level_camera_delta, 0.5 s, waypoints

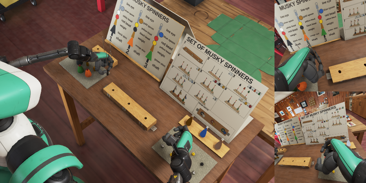R 134 1026 581, -47 58 67, 81 -1 58, 11, tips 18 28 106, 18 65 107, 6 43 74, -10 40 66, -22 39 60. L -134 1095 946, 29 93 -23, -61 -1 -79, 1, tips 18 -35 106, 19 -56 108, 6 -45 63, -10 -43 56, -22 -42 51. Base. Camera 1181, 0 80 60, 100 -1 0

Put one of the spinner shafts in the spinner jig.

R500500500500500500499t500500500i500499500m500500500r500500501l501500501 L583501406501504500499t500498500i501504498m500501505r500501503l501501503 B500500500
